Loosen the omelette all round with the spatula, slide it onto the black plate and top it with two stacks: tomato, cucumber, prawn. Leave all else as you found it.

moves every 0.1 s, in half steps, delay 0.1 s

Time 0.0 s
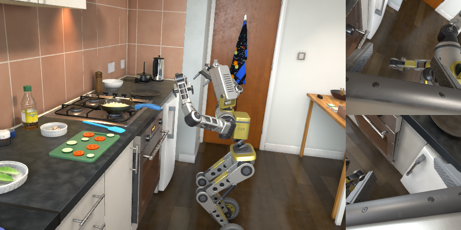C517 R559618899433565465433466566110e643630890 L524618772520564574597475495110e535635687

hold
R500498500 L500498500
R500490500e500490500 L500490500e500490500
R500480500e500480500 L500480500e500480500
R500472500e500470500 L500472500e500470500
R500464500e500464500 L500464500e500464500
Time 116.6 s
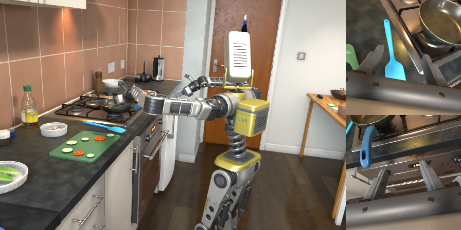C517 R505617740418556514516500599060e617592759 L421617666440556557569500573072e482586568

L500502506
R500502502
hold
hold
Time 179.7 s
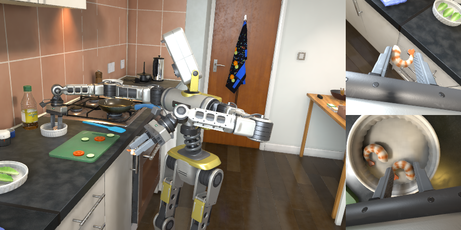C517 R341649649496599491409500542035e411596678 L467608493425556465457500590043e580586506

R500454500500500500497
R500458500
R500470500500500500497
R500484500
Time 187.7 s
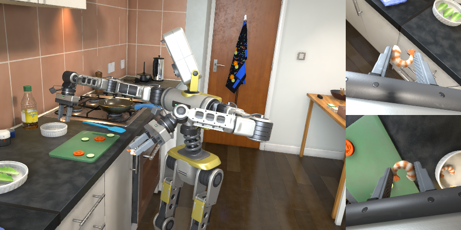C517 R370622603487596477412499547041e411589675 L467608493425556465457500590043e580586506

R559466404494504502500
R559468404494504502500
R556470410494504504500
R552474417494504504500
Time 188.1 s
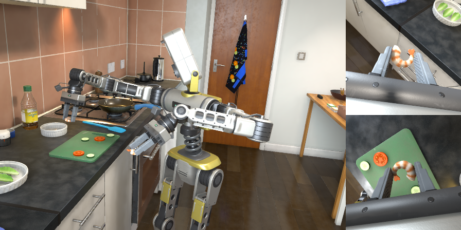C517 R383615583485595474413500550041e409585662 L467608493425556465457500590043e580586506

R541480435
R527486454496502502500
R514492477
R505498492
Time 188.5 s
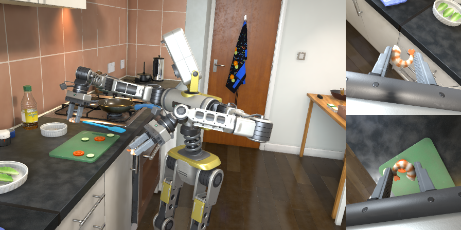C517 R391611570482594471414500551041e408583654 L467608493425556465457500590043e580586506

hold
hold
hold
hold
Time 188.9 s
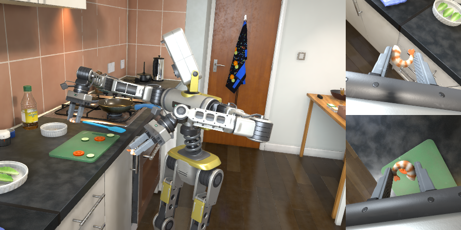C517 R391611570482594471414500551041e408583654 L467608493425556465457500590043e580586506

hold
B498500502
B492500508
B484500517
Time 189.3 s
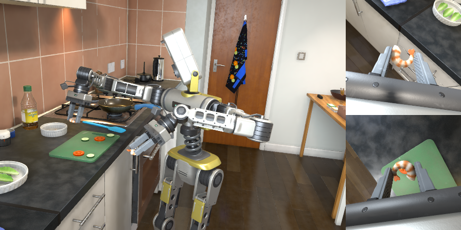C517 R391611569482594471414500551041e409583654 L468608493425556464457500590043e582586507

B476499527
R504496500 B467499536
L504498500 B460499544
B453498551
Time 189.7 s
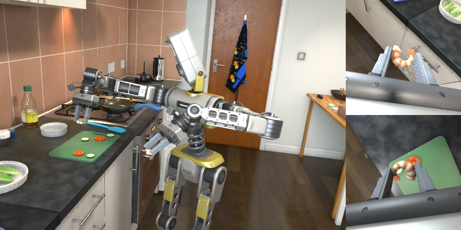C517 R405611566485594469410500543041e415583651 L488608497429556458449500586043e603586524

R502498500 B447497558
B442496563
B438496568
B434496572
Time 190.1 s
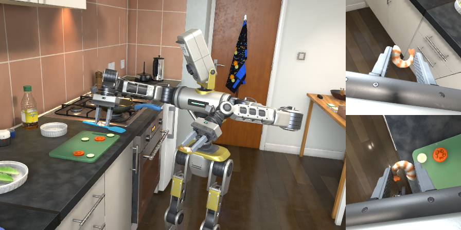C517 R432611563491594467403500526041e428583648 L526608510437556446434500576043e636586559

R502500500 L502500500 B432495575
B431495576
B430495577
B431495576
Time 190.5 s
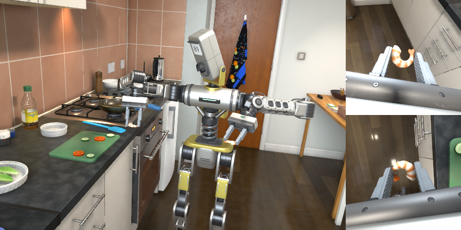C517 R467611566498594466400500503041e443583648 L571608536451556433419500559043e666586609

B432495574
B435496571
B439496568
R498500500 L498500500 B444496562
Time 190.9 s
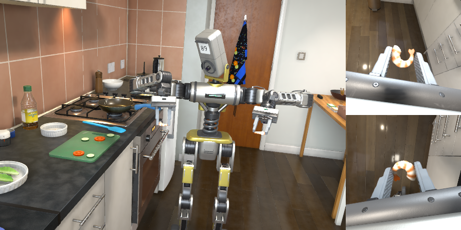C517 R499611577506594466402500481041e457583651 L607608571467556424408500539043e684586662

B449497556
L496500498 B455498549
B462499542
B470499534
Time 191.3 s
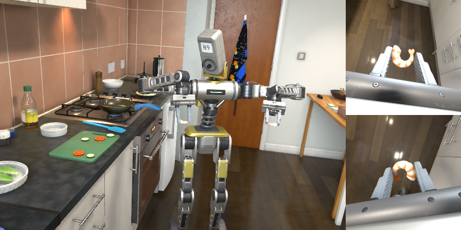C517 R520610590511594468406499465041e467583656 L628608601480556419403500524043e688586700

R498502498 B478500525
R496502498 L498502496 B486500516
L496502496 B493500506
R498502498 B495500498
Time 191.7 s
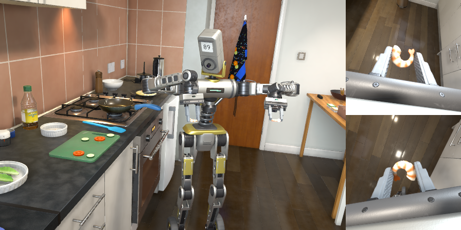C517 R528610595514594468409500459041e469583658 L635608614486556418401500517043e689586714

B490500491
B480500484
B471501477
R498496506 B463501470
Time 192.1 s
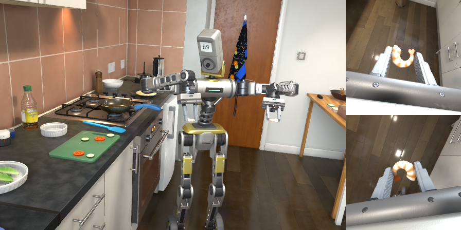C517 R522611602513594468407500462041e464583669 L629608617483556419402500520043e686586715

B456501465
B449502460
L498498502 B444503455
R500498504 B439503450
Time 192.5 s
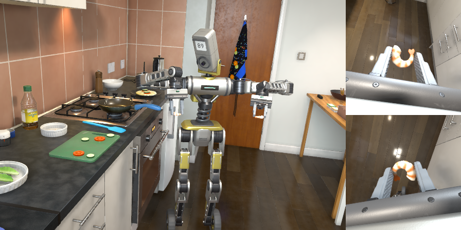C517 R503611627509594467404500473041e453583703 L611608630474556421405500531043e678586722

B436503447
B433503446
B431503444
B430504443
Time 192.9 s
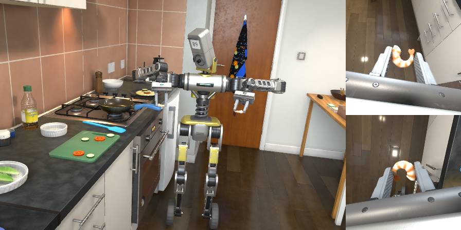C517 R482611667504594466401500489041e444583751 L589608652462556426411500546043e670586732

R500500500 B431504444
B432504445
B435503447
B439503450
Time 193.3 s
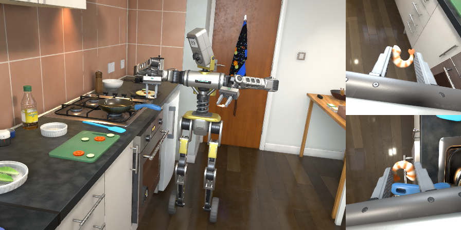C517 R466611712498594466400500506041e444583800 L569608679450556434420500560043e663586744

B443502454
B448502458
B455502463
B462501469
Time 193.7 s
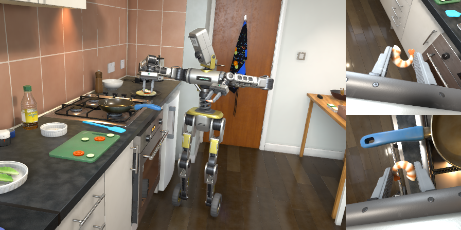C517 R460611750493594466402500519041e449583838 L557608703441556441429500571043e659586754

R500500496 B470501475
R500500496 L500502498 B478500482
L502502498 B486500489
R500502496 B494500495
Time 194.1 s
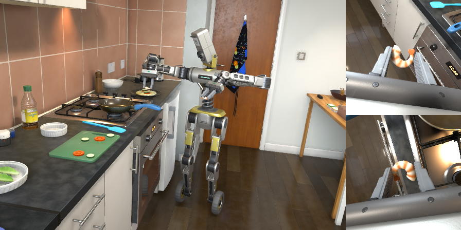C517 R459610769491594467403500526041e453583855 L553608716438556445434500575043e658586758

R500502496 B500500494
B501500487
B500500478
R498500504 L498498502 B500500468
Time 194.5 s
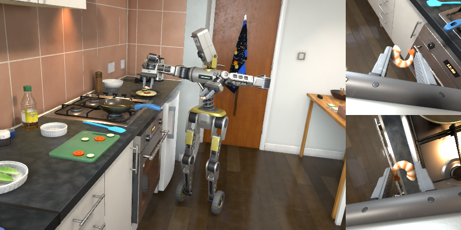C517 R456611772490594467404500529041e453583859 L549608716436556448437500577043e654586755

B500500459
R498500502 B499500451
L498500500 B499500444
B500500437
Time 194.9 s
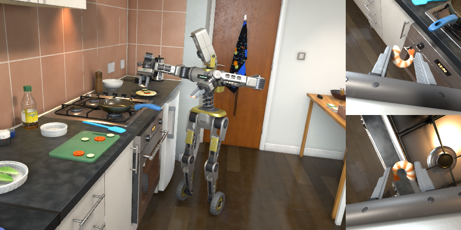C517 R446611789486594469409500541041e454583878 L530608722430556456448500585043e638586746

B500500432
R498502500 B500500427
L500500502 B500500423
B500500421
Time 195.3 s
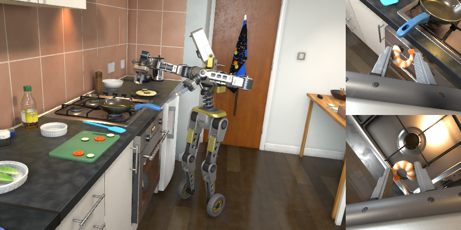C517 R434611819479594473420500560041e461583905 L502608735422556472467500594043e611586736

B500500420
B500500419
B500500419
B500500421
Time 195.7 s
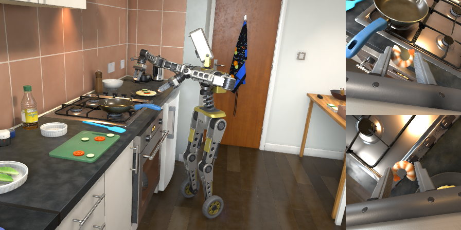C517 R428611856473594478437500577041e476583932 L474608758418556492491500600043e580586731

B500500425
B500500429
B500500434
B500500440
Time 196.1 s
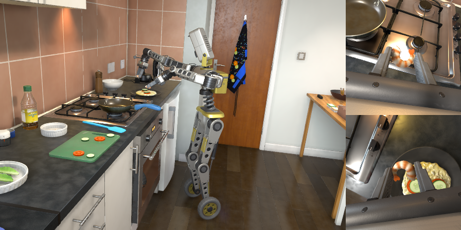C517 R431611890469594485456500590041e494583953 L454608784418556511513500599043e552586734

B500500447
B500500455
R500500498 L500500498 B500500463
B500500472
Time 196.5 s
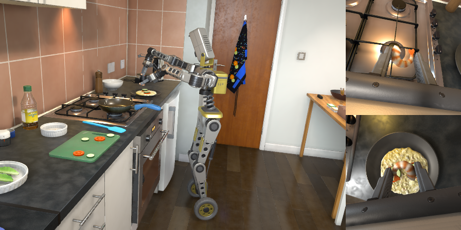C517 R438611912467594490470500595041e508583964 L444608805421556523528500596043e534586739

R500500498 L500500496 B500500481
B500500491
R498498496 L502500498
hold
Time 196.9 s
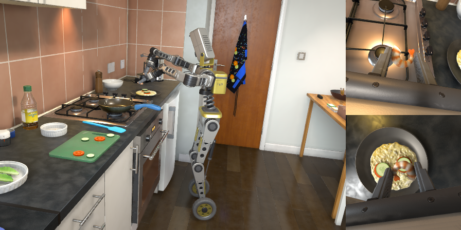C517 R440611919467594491475500597041e511583966 L441608811422556527533500594043e530586741

hold
hold
hold
R500504500
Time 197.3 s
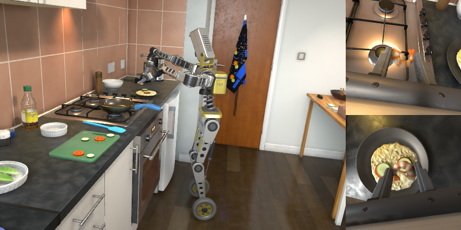C517 R440611918467594492474500597041e511583966 L441608811422556527533500594043e531586741

R502520498500494498500
R504542496502486496500
R507568492502478494500
R509586493503472492500
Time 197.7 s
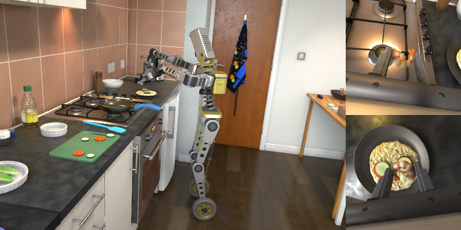C517 R441617918469595490468499595041e511586967 L441608811422556527533500594043e531586741

R509594493503472492500
R507590492503478492500
R504572494502486494500
R502552498500492498500
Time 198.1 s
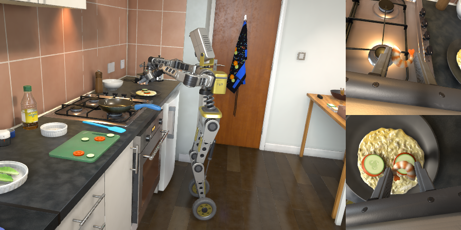C517 R442636916477597487451500587041e511594968 L441608811422556527533500594043e531586741

R502532500500496500500
R500518500500498500511
R500508500
hold
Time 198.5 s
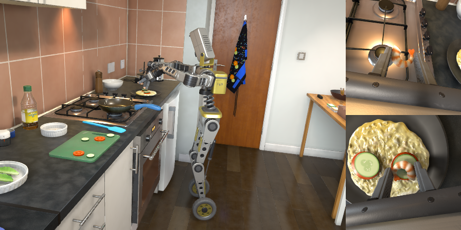C517 R443643916478597487448500586052e511596968 L441608811422556527533500594043e531586741

hold
R500498500
R500488500
R500476500
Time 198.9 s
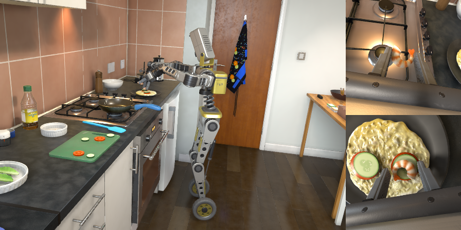C517 R443643916478597487448500586052e511595968 L441608811422556527533500594043e531586741

R500464500
R500460500
R500462500
R500470500
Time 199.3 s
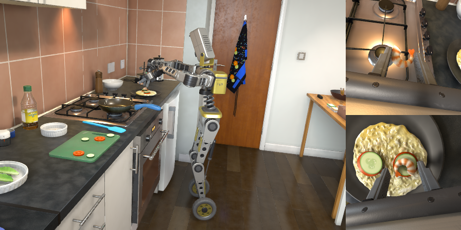C517 R443635916478597487448500586052e511592967 L441608811422556527533500594043e531586741

R500484500
hold
hold
hold
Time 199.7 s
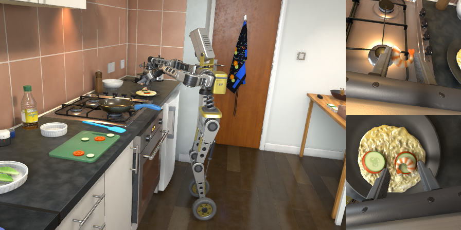C517 R443632916478597487448500586052e511592967 L441608811422556527533500594043e531586741

hold
hold
hold
hold
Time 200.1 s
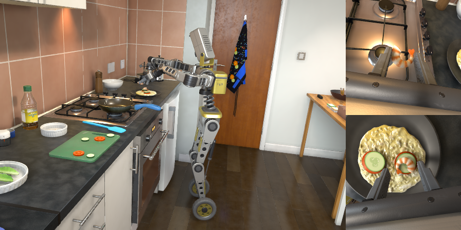C517 R443632916478597487448500586052e511592967 L441608811422556527533500594043e531586741

hold
R502478498495504510500 L503506522498504498500
R504452500493508520500 L503512548498510496500
R506424502488512529500e540478533 L505520577496516496500
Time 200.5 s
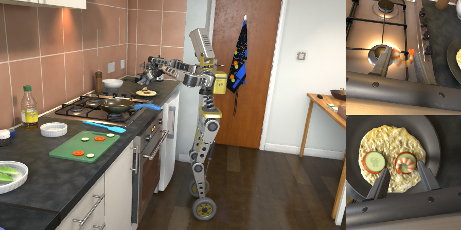C517 R443629916473595485450499587052e513591970 L442609814423557528535501594043e528586743

R508404503483516537500 L507526597494520494500
R512386503481518545500 L509530611493524491500e438490556
R512378503481520547500 L508532619493526491500e438492562
R512380505481520545500 L510532621495526492500e437496574
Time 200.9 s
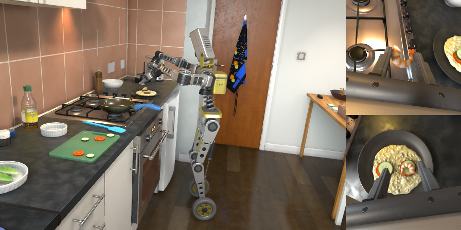C517 R445607916444581479462497592052e524586977 L443615835431562537549502587043e515585754

R510392505483516543500 L510534621495526492500e440500580
R510414503486512533500 L508532621493526491500e446500583
R508438503490510523500 L510532621493526491500e452504587
R502468502495506514500 L510532619495526492500e458508593
